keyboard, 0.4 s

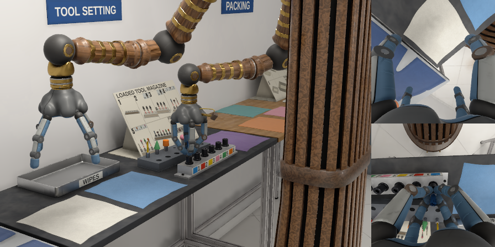R 11 554 1824, 0 100 0, -98 0 -18, 9, tips 0 -14 178, 14 0 179, 0 14 179, -14 0 178. L -333 417 1358, 0 100 0, 55 0 84, 195, tips 0 110 179, 110 0 179, 0 -110 179, -110 0 179. Base. Camera 648, 0 24 97, 100 0 0

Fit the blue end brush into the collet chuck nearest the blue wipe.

R> f7 x9
